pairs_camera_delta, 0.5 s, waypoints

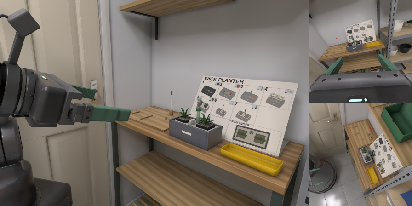R -94 0 340, 64 12 76, 69 32 -64, 110. Base. Camera 357, 1 -97 -24

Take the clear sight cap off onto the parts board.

position x=-2 y=+0 z=-1 rotation rx=+0.1 ry=+0.0 rz=-0.2 | base forward=+26 left=+12 turn_left=+0.1
